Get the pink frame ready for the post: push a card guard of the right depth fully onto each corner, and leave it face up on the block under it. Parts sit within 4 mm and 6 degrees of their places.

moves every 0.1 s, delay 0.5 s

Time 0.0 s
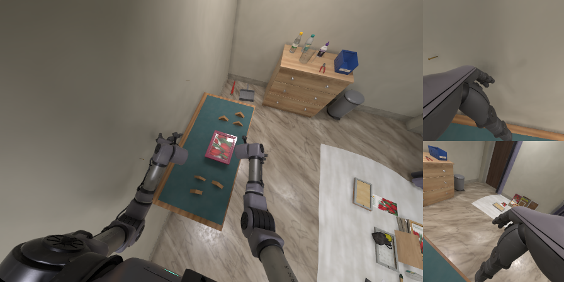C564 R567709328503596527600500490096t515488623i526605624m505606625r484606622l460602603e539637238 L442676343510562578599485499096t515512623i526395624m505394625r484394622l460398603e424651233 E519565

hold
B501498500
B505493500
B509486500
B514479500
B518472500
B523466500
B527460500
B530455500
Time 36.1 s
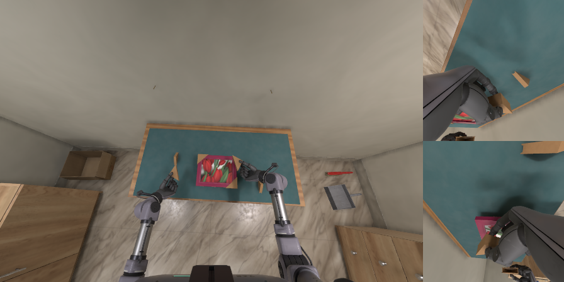C567 R542703301423502564488598482010t514528623i522561625m505545563r488543556l472540551e569651195 L444707285540503592481402511010t516473624i522440625m505455562r488457556l472460551e430644172 E500567

B503439567
B503445560
B503453551
B502463541
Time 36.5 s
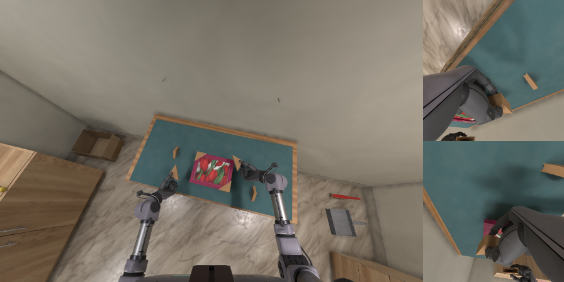C567 R542703301423502564488598482010t514528623i522561625m505545563r488543556l472540551e567651195 L444708285540503592481402511010t516473624i522440625m505455562r488457556l472460551e429644172 E500567

B501475528
B500487514
hold
hold
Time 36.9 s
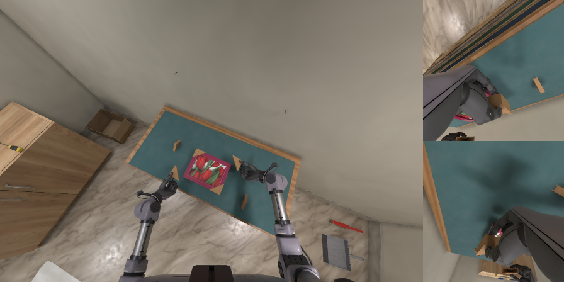C567 R542703301423502564488598482010t514528623i522561625m505545563r488543556l472540551e568651195 L444708285540503592481402511010t514473624i522440625m505455562r488457556l472460551e430644172 E500567

hold
hold
hold
hold
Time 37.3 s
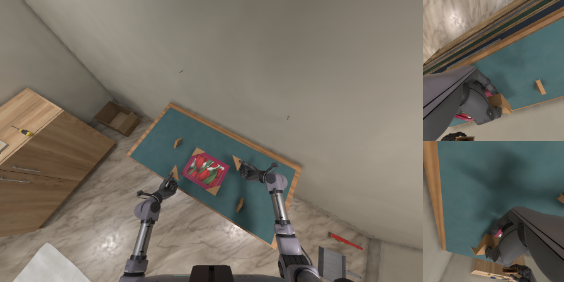C567 R542703301423503564488598482010t514528623i522561625m505545563r488543556l472540551e570651196 L444708285539503592481402511010t514473624i522440625m505455562r488457556l472460551e433644170 E500567

R500501500 L500501500
R499509500499500500500 L500507500t504487497i499513495
R497518501 L500514500499499499500
R496525501498500500500 L499518500499499498500
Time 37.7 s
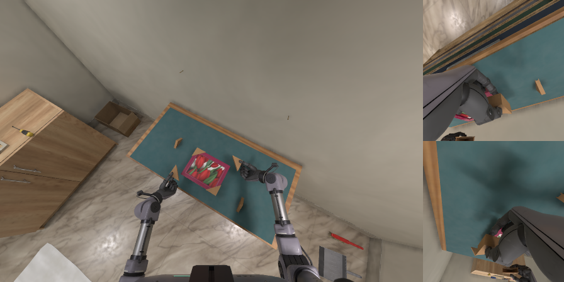C567 R542703301423502564488598482010t514528623i522561625m505545563r488543556l472540551e571651196 L444708285539503592481402511010t514473624i522440625m505455562r488457556l472460551e433644170 E500567

R495528501 L500521499499499498500
R496528501498500499500 L500521499499499499500
R498527500 L500519500499499499500
R499520500t504512497i499487495 L500515500
R499513499 L500510500
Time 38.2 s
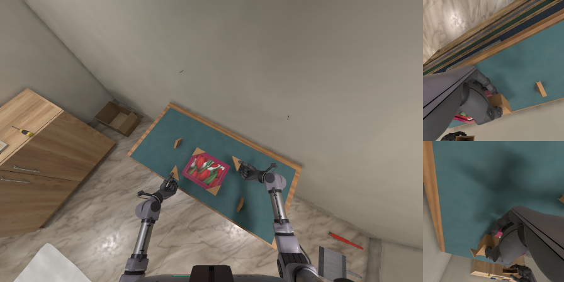C567 R542706301423503564488597481010t514528623i522561625m505545563r488543556l472540551e570651198 L444710285539503592481403511010t515473624i522440625m505455562r488457556l472460551e433645172 E500567

R499507499 L501506500
R498503499 L503502500
R496501499 L504500501
R495500499 L505500501
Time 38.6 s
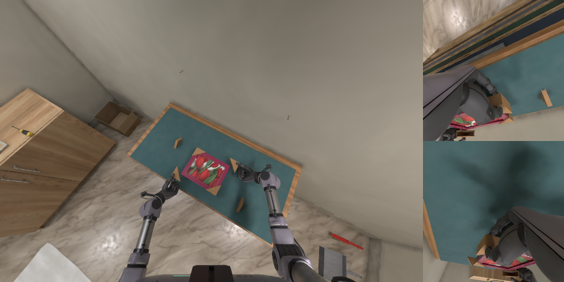C567 R540718302423505564488597479010t514528623i522561625m505545563r488543556l472540551e567652204 L444719285538503593478403512010t515473624i522440625m505455562r488457556l472460551e433646176 E500567

R495500499 L504500502
R497500499 L504500501
R498501499 L503501501
R498502499 Lt501487496
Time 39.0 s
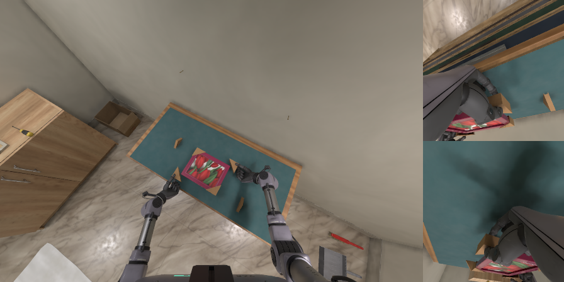C567 R539722302423505564489597479010t516528624i522560625m505545563r488543556l472540551e566652206 L445722285538503593478403512010t515473624i522440625m505455562r488457556l472460551e434647177 E500567

L502501501
R498500500t501512497 L502501501
R497500499 L503500501
R496499499 L503499501
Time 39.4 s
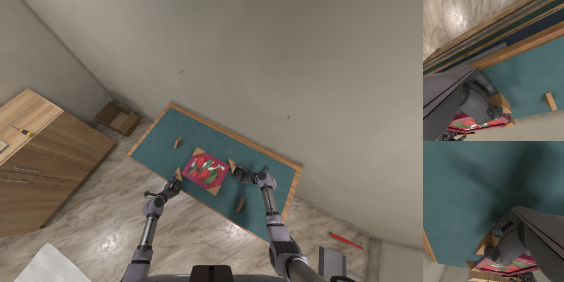C567 R538722301423505564489597479010t516528624i522560625m505545563r488543556l472540551e564652205 L446722285538503593478403512010t515473624i522440625m505455562r488457556l472460551e435647178 E500567

hold
L501500500
R500500500
hold
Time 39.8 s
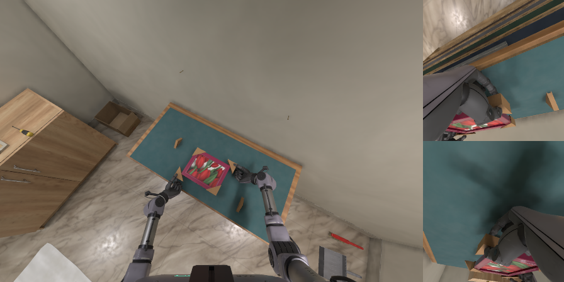C567 R537723301423505564489597479010t516528624i522560625m505545563r488543556l472540551e564652205 L447723286538503593478403512010t514473624i522440625m505455562r488457556l472460551e436647178 E500567

R499500500 Lt504487497
R496500499 L504500501
R492500498 L508500502
R490500497 L510500503
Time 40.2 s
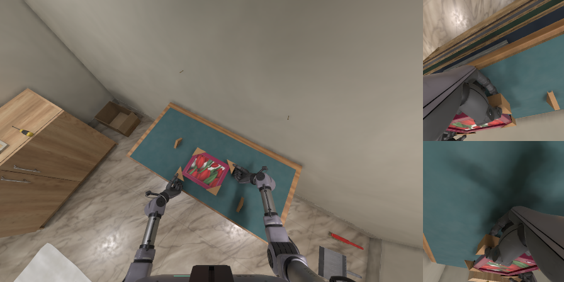C567 R536722301423505564489597478010t515528624i522560625m505545563r488543556l472540551e563652204 L448723286538503593478403512010t514473624i522440625m505455562r488457556l472460551e437648178 E500567

R490499497 L509500503
R490499498499500501500 L508500502
R491500498 L509500502499501500500
R492500498 L509501502
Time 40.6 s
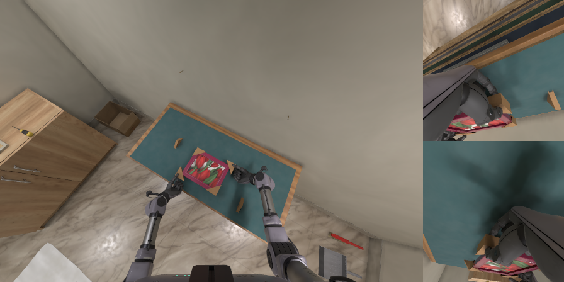C567 R535723300423505564489597479010t515528624i522560625m505545563r488543556l472540551e562652204 L449723286538503593478403512010t515473624i522440625m505455562r488457556l472460551e438648178 E500567

R492500498 L507500502
R493500498 L506500501
R494499498 L506500501
hold
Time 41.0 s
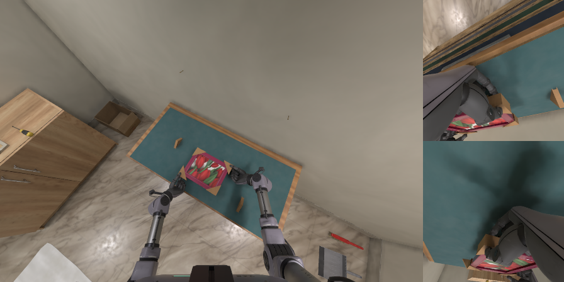C567 R530722299423505564488597478010t515528624i522560625m505545563r488543556l472540551e559652203 L453723287538503593478403512010t515473624i522440625m505455562r488457556l472460551e442648179 E500567

hold
hold
R498500500t502509498i499490497 L501501501t501490498i499510497
R497500500t501503499i500497499 L502501501t501497499i500503499
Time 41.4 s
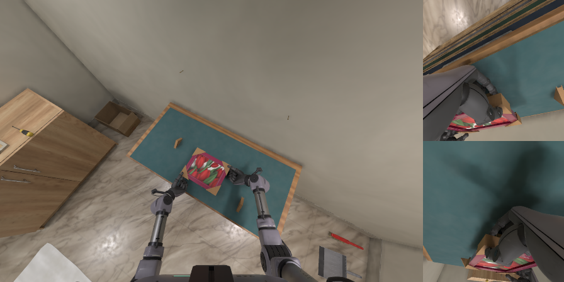C567 R527722298423505564488597478010t514528624i522560625m505545563r488543556l472540551e557652202 L456723288538504592478403513010t515473624i522440625m505455562r488457556l472460551e445648180 E500567

Rt500499500i500501500 L502500501t501500500i500499500
R497500500 L503500501t500500499
R497500500t500499500 Lt499500500i500499500
Ri500501500 Li500499500
Rt500497500i500503500 Lt500502500i500497500
R501499499t500493500i501510500m500499503r500499503l500499502 L500500498t500506500i501491500m500501503r500501503l500501502
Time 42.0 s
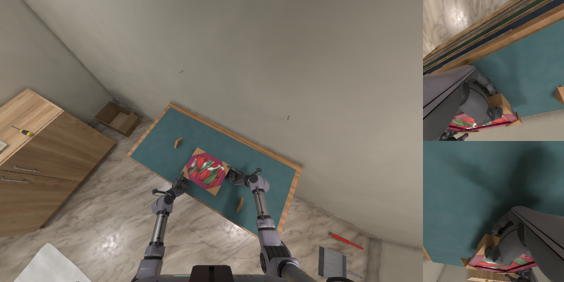C567 R527722298423505564488597478011t515527624i522561625m505545563r488543556l472540551e556652202 L457723288538504592478403513011t515474624i522441625m505455562r488457556l472460551e445648180 E500567

R505499497t500490500i501512500m500499507r500499505l501498505 L497500495t500510500i501487500m500501507r500501505l501502505
R510500494t500488500i501513500m500498507r500499505l501497505 L494500490t500511500i501486500m500501509r500501505l501502506
R515501490t500488500i501512500m500500506r500499506l500498505 L491500485t500511500i501488500r500501505
R518500487t500488500i501511500m500500504r500499505l500499504 L490499480t500511500i501489500m500500505r500501505l500500503
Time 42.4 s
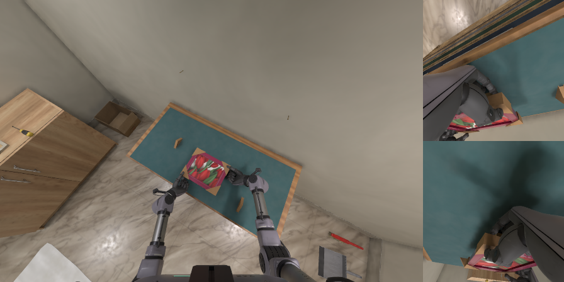C567 R526722298423505564488597478014t515525624i522562625m505545563r488543556l472540551e555652202 L458723288538504592478403513014t515476624i522439625m505455562r488457556l472460551e446649180 E500567

R517493484i501509500m500500503r500499504l500500503 L490492481t500509500i501490500r500502504l500500502
R515484483m500500502 L487484484t500505500
R514473481t500499500 L483473488t500501500
R514463479 L479463489t500499500
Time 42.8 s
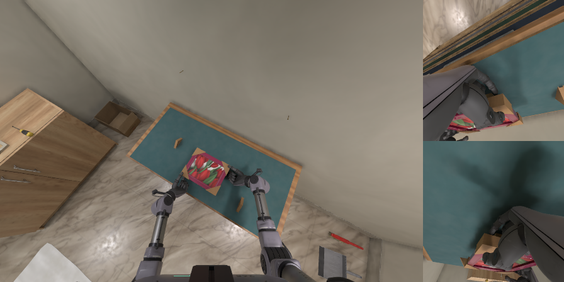C567 R528722297423505564488597478028t515516624i523575625m505543569r488542560l473538555e557652200 L456723286538504592478403513028t515485624i523426625m505457569r488458560l473462556e445648179 E500567

R513458478t500501501 L479459490
R512459478 L479459491
R511465482 L482465493
R508473486 L486472495
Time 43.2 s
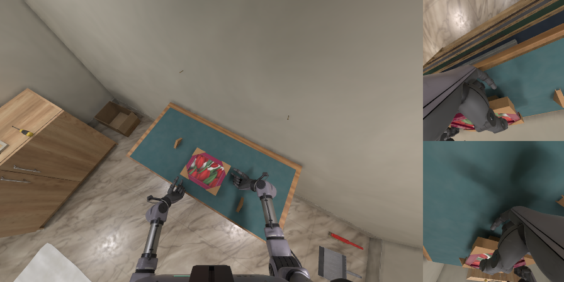C567 R535719290423505564488597478046t515504624i524587625m505543573r489540565l473537559e563651193 L452719279538504592478403513046t515496624i524413625m505457574r489460566l473462559e440645171 E500567

R505484493 L493484498
hold
L500500500
hold
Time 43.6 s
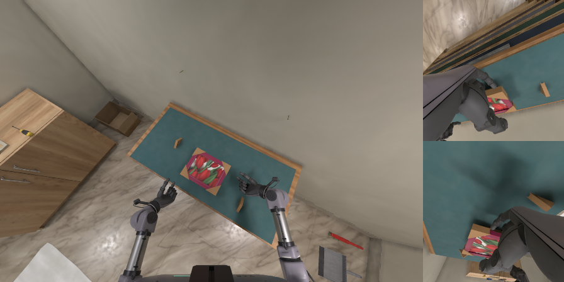C567 R541702281423506564488597477046t515505624i524587625m505543574r489540566l473537559e572646178 L443703274538505592478403514046t515495624i524412625m505457574r489460566l473462559e429638160 E500567

hold
hold
hold
hold
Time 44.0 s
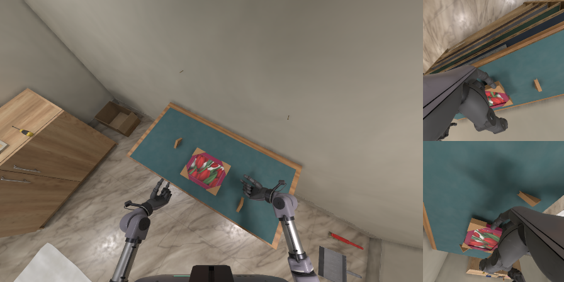C567 R543695277423505564488597477046t515505625i524587625m505543574r489540566l473537559e578643172 L439695273538504592478403514045t515495624i524412625m505457574r489460566l473462559e422634157 E500567

hold
hold
hold
hold
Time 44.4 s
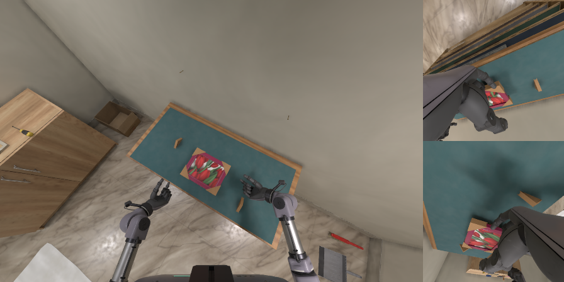C567 R543695277423505564488597478046t515505625i524587625m505543574r489540566l473537559e578643172 L439695273538504592478403513045t515495624i524412625m505457574r489460566l473462559e422634157 E500567

hold
hold
hold
hold
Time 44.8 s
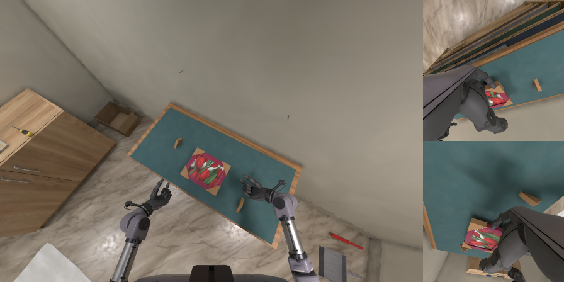C567 R543695277423505564488597478046t515505625i524587625m505543574r489540566l473537559e578643172 L439695273538504592478403513045t515495624i524412625m505457574r489460566l473462559e422634157 E500567

hold
hold
hold
hold
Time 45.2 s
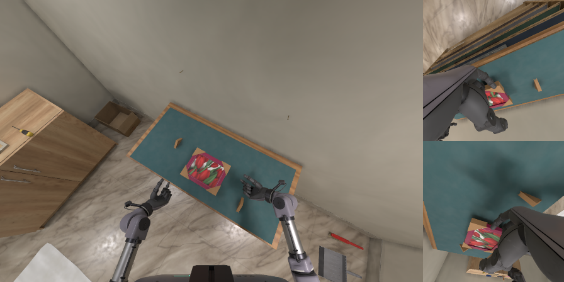C567 R543695277423505564488597478046t515505625i524587625m505543574r489540566l473537559e578643172 L439695273538504592478403513045t515495624i524412625m505457574r489460566l473462559e422634157 E500567

done
